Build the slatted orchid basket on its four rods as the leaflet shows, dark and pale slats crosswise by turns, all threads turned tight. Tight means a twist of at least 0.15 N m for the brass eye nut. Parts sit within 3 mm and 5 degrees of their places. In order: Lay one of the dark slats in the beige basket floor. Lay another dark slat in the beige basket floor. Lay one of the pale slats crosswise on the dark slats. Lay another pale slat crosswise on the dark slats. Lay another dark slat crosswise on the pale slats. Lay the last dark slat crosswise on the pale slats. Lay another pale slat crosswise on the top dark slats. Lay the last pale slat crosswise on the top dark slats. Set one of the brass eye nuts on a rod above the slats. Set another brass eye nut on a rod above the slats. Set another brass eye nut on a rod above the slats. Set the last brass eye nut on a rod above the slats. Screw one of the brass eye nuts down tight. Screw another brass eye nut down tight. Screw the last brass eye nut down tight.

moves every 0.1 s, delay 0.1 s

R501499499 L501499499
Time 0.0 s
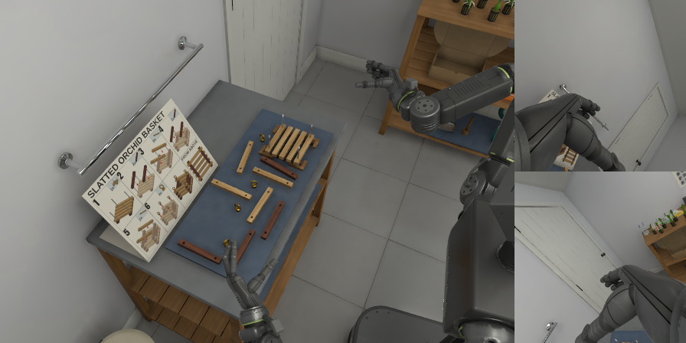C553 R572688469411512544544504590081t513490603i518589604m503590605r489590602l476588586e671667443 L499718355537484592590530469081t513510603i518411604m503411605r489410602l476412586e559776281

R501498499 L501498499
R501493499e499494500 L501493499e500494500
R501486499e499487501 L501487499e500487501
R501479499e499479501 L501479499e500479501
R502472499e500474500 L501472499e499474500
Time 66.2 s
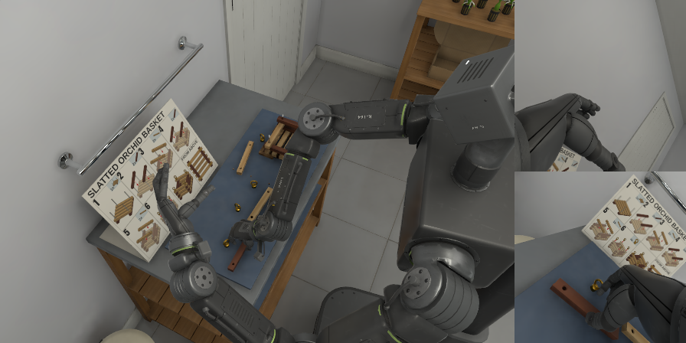C553 R489790397497600502411497545019t513517604i513561606m505537562r491534555l482533550e543706441 L467676375537484592590530469081t513510603i518411604m503411605r489410602l476412586e527734301

hold
hold
R501499501
R501499502
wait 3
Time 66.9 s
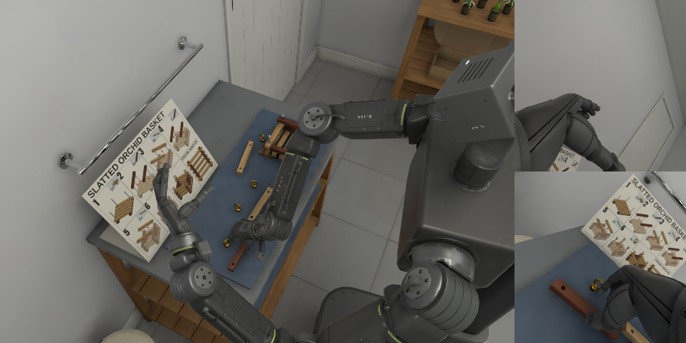C553 R489790398497600502411497545019t513517604i513561606m505537562r491534555l482533550e543706442 L467676375537484592590530469081t513510603i518411604m503411605r489410602l476412586e527734301

R503505501
R504510501500499500500
R504514501
R503515501
R501513500
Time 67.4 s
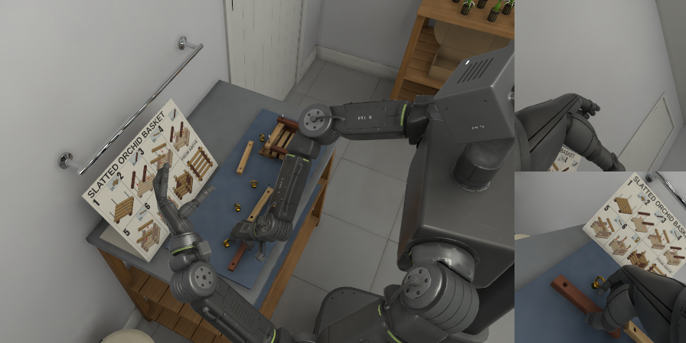C553 R489792398497600502411497545019t513517604i513561606m505537562r491534555l482533550e544708441 L467676375537484592590530469081t513510603i518411604m503411605r489410602l476412586e527734301

R501511500
R501507500
hold
hold
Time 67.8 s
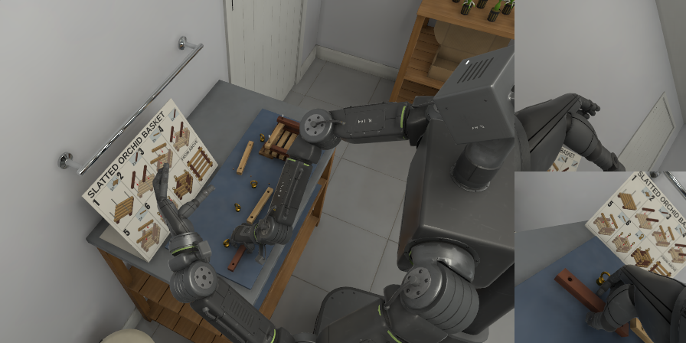C553 R490797398497600502410497544019t513517604i513561606m505537562r491534555l482533550e545710440 L467676375537484592590530469081t513510603i518411604m503411605r489410602l476412586e527734301

hold
Rt500503500i500496500
Rt500505500i500494500
Ri500494500
Rt500504500i500494500
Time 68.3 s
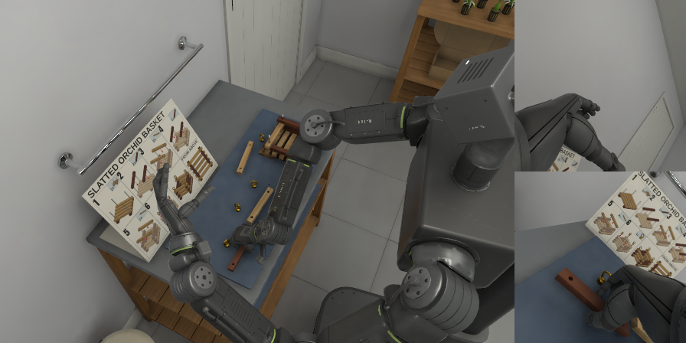C553 R489797398497600502410497544015t513520604i513558606m505537562r491534555l482533550e545711440 L467676375537484592590530469081t513510603i518411604m503411605r489410602l476412586e527734301

Rt500504500i500494500
Rt500504500i501493500
Rt500504500i501493500
Rt500503499i501494498
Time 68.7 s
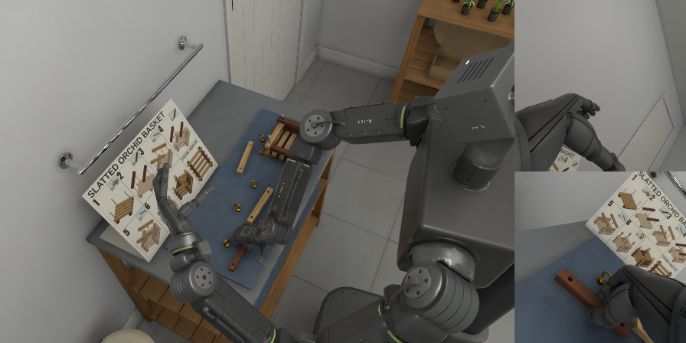C553 R489797398497600502410497544008t513524605i513552606m505537562r491534555l482533550e545711440 L467676375537484592590530469081t513510603i518411604m503411605r489410602l476412586e527734301

Rt500509498i501490496m500500498r500500498l500500499
Rt501515495i502485493m500500497l501500498
Rt501516495r500500497
Rt502517495i503485495m500500497l501501498
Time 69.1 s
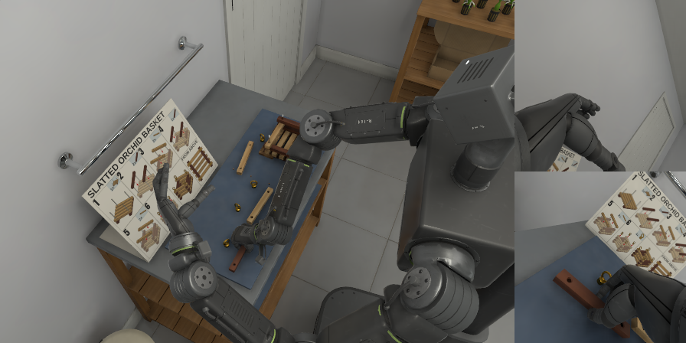C553 R489797398497600502410497544007t513524605i513549605m505537561r491534554l482533549e545711440 L467676375537484592590530469081t513510603i518411604m503411605r489410602l476412586e527734301

Rr500500498l501500498
Rm500500497r500500498
Rr500500498l500500498
hold
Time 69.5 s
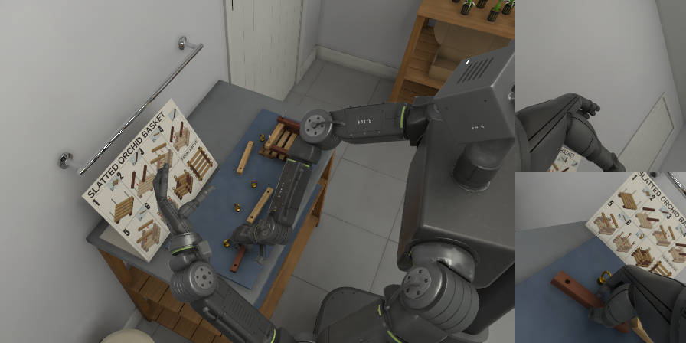C553 R489797398497600502410497544006t513525604i515550606m506537557r492534551l483533546e545711440 L467676375537484592590530469081t513510603i518411604m503411605r489410602l476412586e527734301

R501497501i501484493m500500498r500500498l500500498
R501488501
R502477504500502501500
R507467515500508501500t503515495i502485494m500500498r500501498l500501499
